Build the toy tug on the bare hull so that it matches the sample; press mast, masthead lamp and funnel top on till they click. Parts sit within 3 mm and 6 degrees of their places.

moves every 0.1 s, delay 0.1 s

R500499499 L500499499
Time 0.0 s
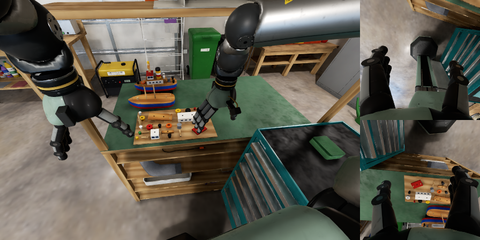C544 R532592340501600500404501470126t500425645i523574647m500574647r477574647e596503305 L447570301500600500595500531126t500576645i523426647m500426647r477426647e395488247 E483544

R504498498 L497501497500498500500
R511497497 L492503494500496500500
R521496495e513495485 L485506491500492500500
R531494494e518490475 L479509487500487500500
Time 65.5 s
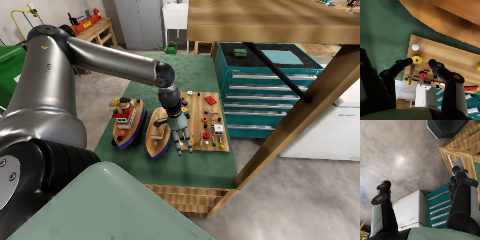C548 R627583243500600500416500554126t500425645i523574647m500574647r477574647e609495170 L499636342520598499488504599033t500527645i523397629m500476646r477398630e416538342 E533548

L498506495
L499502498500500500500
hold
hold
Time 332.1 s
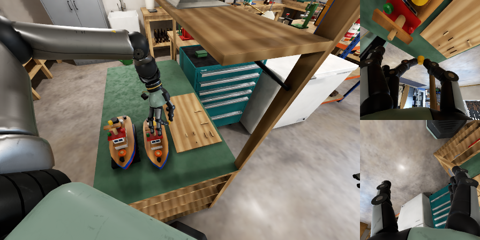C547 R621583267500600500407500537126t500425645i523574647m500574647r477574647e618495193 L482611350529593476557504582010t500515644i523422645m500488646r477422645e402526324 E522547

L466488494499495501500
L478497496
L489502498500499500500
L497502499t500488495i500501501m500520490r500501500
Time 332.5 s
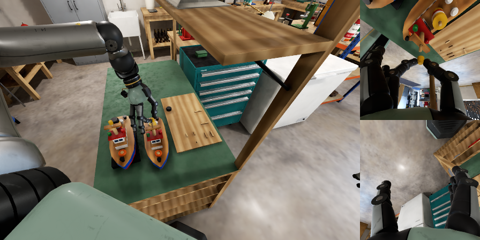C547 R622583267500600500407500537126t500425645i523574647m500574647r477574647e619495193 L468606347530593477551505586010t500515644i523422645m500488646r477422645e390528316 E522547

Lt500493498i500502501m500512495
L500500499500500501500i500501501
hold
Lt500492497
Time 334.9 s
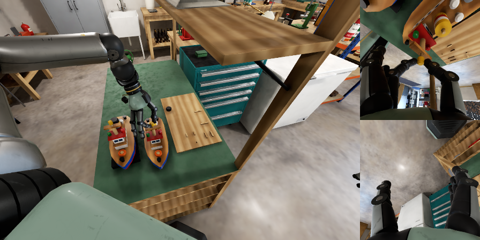C547 R622583267500600500407500537126t500425645i523574647m500574647r477574647e618495193 L467613347530592476550506586013t500517645i523423646m500487647r477422645e389531317 E522547

Lt500503500m500498500
Lt500505500m500496500
Lt500504500
Lt500501500i500489495m500496500r500489494
Li500483491r500485491
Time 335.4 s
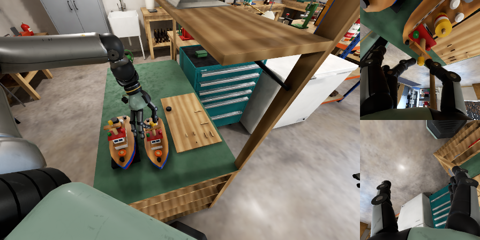C547 R622583267500600500407500537126t500425645i523574647m500574647r477574647e618495193 L467613347530592476550506586021t500522645i523423645m500483647r477422645e389531317 E522547

L500497500i500486492r500481488
L500493500i500487491r500485490
L499491499i500489492
L499491499i500491493r500495496
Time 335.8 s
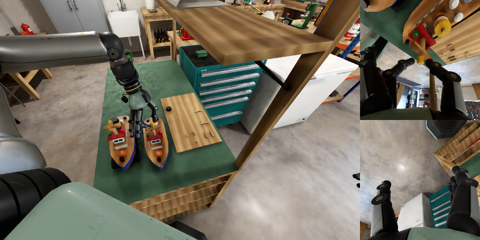C547 R622583267500600500407500537126t500425645i523574647m500574647r477574647e618495193 L467612347530592476550506586023t500521645i523407637m500481647r477403634e389531316 E522547

L500493499r500498498e503494500
L500495499i500497498
Lr500499499
Lr500497497
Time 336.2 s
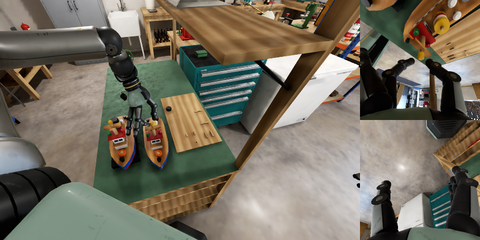C547 R622583267500600500407500537126t500425645i523574647m500574647r477574647e618495193 L467609347530592476550506586023t500521645i523397629m500481647r477400632e389529316 E522547

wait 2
Li500498498
hold
L501499498
hold
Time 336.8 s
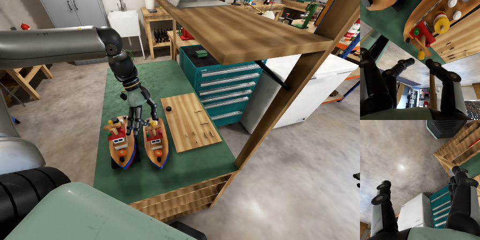C547 R622583267500600500407500537126t500425645i523574647m500574647r477574647e618495193 L467609347530592476550506586023t500521645i523399631m500481647r477400631e390529316 E522547

hold
L500500499
hold
Lt500498500i500498498m500501500r500498498
Lt500495500m500505500
Lt500495500
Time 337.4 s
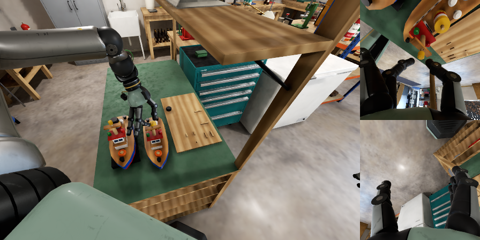C547 R622583267500600500407500537126t500425645i523574647m500574647r477574647e618495193 L467609347530592476550506586022t500521645i523399631m500481647r477400631e390529316 E522547

Lt500495500i500498498m500505500
Lt500495500m500505500r500497497
Lt500495500m500505500
Lt500495500m500505500
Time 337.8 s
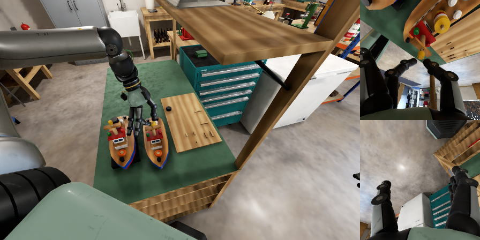C547 R622583267500600500407500537126t500425645i523574647m500574647r477574647e618495193 L467609347530592476550506586011t500515645i523400631m500486647r477401632e390529316 E522547

Lt500495500m500505500
Lt500495500m500505500
L500502499t500495500m500505500
L500505499t500496499m500506498
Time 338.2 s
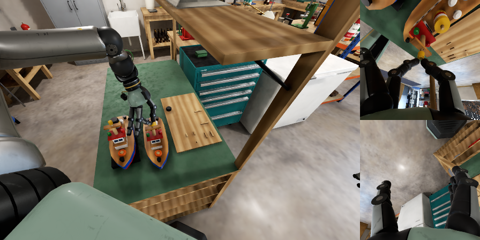C547 R622583267500600500407500537126t500425645i523574647m500574647r477574647e618495193 L467609347530592476550506586000t500509645i523400632m500493647r477401632e390529316 E522547

L499506499t500494498i500499499m500509496r500498498
L499507499t500494497i500501500m500511495r500499499
L499508499m500512494r500500499
L498508499t500494497i500501500m500514494
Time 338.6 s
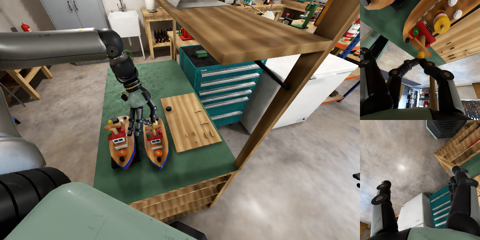C547 R622583267500600500407500537126t500425645i523574647m500574647r477574647e618495193 L468610347531592476551505586000t500507645i523401633m500492647r477402633e390530317 E522547

L498508499t500493497m500515493r500499499
L498509499m500516492
Lt500492497i500497497m500518492r500498498
Lt500491496m500519491
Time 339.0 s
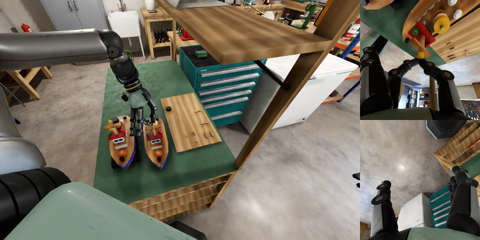C547 R622583267500600500407500537126t500425645i523574647m500574647r477574647e618495194 L468611348531592476551505586000t500506644i523407637m500491647r477405636e390530317 E522547

Li500497497m500520490r500498498
Lt500490495m500522489r500497498
L499500500500500500500i500498498r500498498
L498501499t500495497m500516492r500497498
L498502498500500501500t500505500i500495496m500502497r500493494
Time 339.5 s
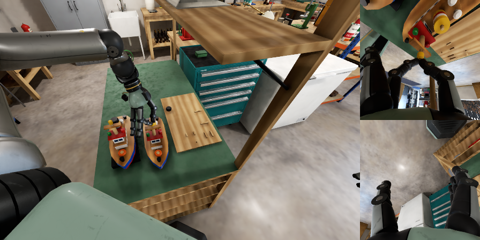C547 R622583267500600500407500537126t500425645i523574647m500574647r477574647e618495193 L468610347531592476551505586000t500506643i523409639m500492647r477407637e390530317 E522547

Lt500513501i500488491m500491499r500491493
L498500499t500514502m500488500r500494495
Lt500515502i500491493m500487501
Li500494494m500494501r500496496
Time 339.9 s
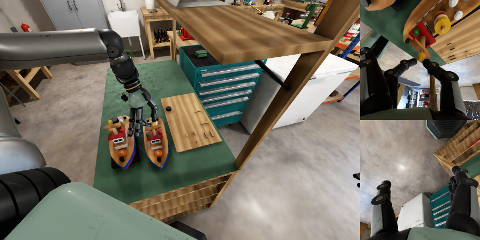C547 R622583267500600500407500537126t500425645i523574647m500574647r477574647e618495193 L467611347530592476551506586015t500517644i523402633m500484646r477402633e390530316 E522547

Lt500503500i500496497
hold
L500501498t500498500r500498498
L499504499
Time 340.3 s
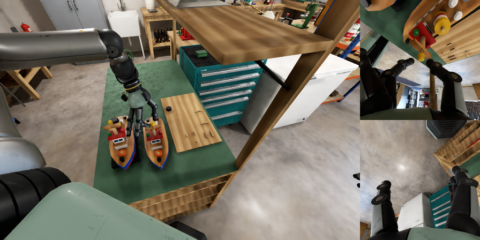C547 R622583267500600500407500537126t500425645i523574647m500574647r477574647e618495193 L467611347530592476551506586025t500522645i523397629m500480647r477402633e390530316 E522547

L498506499r500495496
L498506499
L498504498
L499502498
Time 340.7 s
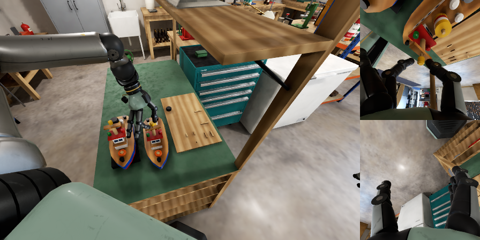C547 R622583267500600500407500537126t500425645i523574647m500574647r477574647e618495193 L467613347530592476551506586023t500521645i523397629m500480647r477400631e390531316 E522547

Lr500498498
L499500499
hold
Lr500498498
Lt500499500m500502500r500498498
L500499499t500495500m500505500
Lm500505500
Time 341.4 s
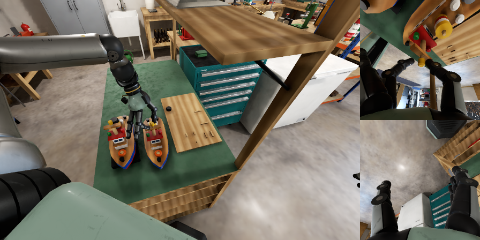C547 R622583267500600500407500537126t500425645i523574647m500574647r477574647e618495193 L466614347530592476551506586023t500521645i523397629m500480647r477400631e389531316 E522547

Lt500495500m500505500
Lt500501500m500505500
Lm500505500
Lm500505500
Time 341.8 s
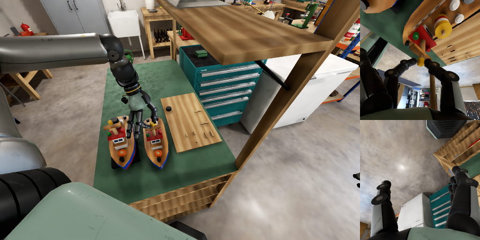C547 R622583267500600500407500537126t500425645i523574647m500574647r477574647e618495193 L467614347530592476551506586014t500518645i523397629m500486647r477400632e389531316 E522547

Lm500506500
Lt500496499m500504498
Lt500488496i500504504m500514493r500500499
Lt500481492i500506505m500523487r500503502
Lt500480491i500506505m500526485r500506504
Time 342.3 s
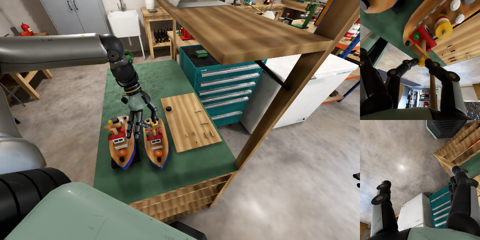C547 R622583267500600500407500537126t500425645i523574647m500574647r477574647e618495193 L466614347530592476551506586010t500518645i523400631m500491646r477403634e389531316 E522547

Li500506505m500527485r500505504
Li500506505r500503502
L499497499i500506505r500501501
L500496499i500506504r500501501
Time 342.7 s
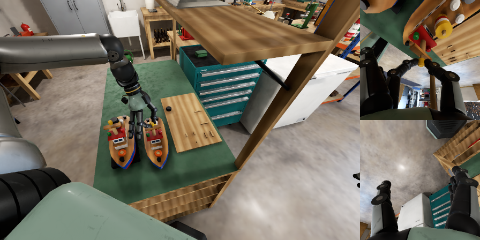C547 R622583267500600500407500537126t500425645i523574647m500574647r477574647e618495193 L466614347530592476551506586009t500517644i523407637m500491646r477410639e389531316 E522547

L500496499i500504503r500503502
Li500503502r500502501
Li500503502
Li500501501
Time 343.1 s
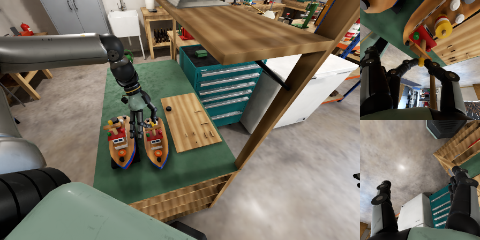C548 R622583267500600500407500537126t500425645i523574647m500574647r477574647e618495192 L467614346530592476551506586009t500517644i523411640m500491646r477414642e389531316 E522547

hold
L500499498
hold
hold
hold
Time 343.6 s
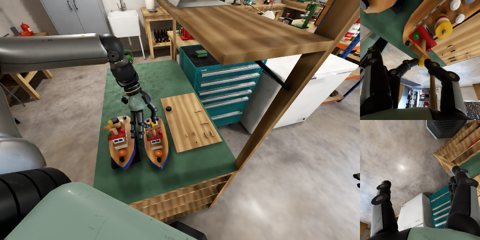C547 R622583267500600500407500537126t500425645i523574647m500574647r477574647e618495192 L467614346530592476551506586009t500517644i523413641m500491646r477416643e389531316 E522547

Lt500483493m500524486
Lt500492497m500512495r500498499
Lt500501500i500499500m500500501r500499500
Lm500499500
hold
Lt500500499m500500499r500501500
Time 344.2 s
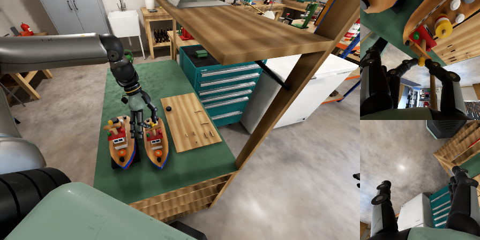C547 R622583267500600500407500537126t500425645i523574647m500574647r477574647e618495193 L467614346530592476551506586013t500519645i523412641m500489647r477416643e389531316 E522547

Lt500502500i500498499m500497500r500497498
Lt500506500i500495497m500492500r500494497
Lt500511500i500491494m500487499r500488492
Lt500512500m500486500r500490493
Lt500512500m500487500r500494496
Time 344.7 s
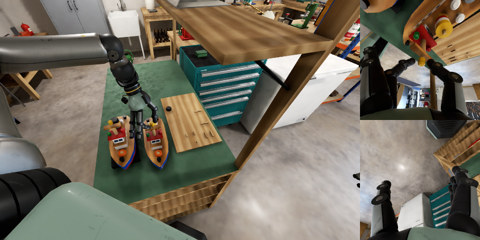C547 R622583267500600500407500537126t500425645i523574647m500574647r477574647e618495193 L467614346530592476551506586029t500526645i523407637m500480646r477408638e389531316 E522547

Lt500510500i500496497m500489500r500496497
Lt500506500i500496497m500493500r500495496
Lt500502500i500496497r500494495
Li500496496
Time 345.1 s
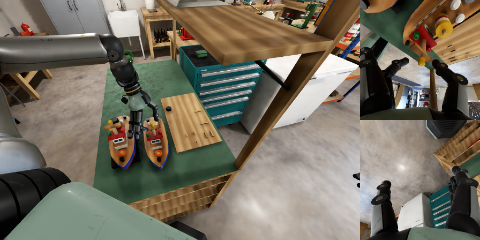C547 R622583267500600500407500537126t500425645i523574647m500574647r477574647e618495193 L467614346530592476551506586051t500536645i523402634m500468646r477401633e389531316 E522547

L499492500t500499500i500496496r500496496
L499481500r500498498
L502478511502503503500i500495496r500498498
L505482526504507507500t500499500r500497497
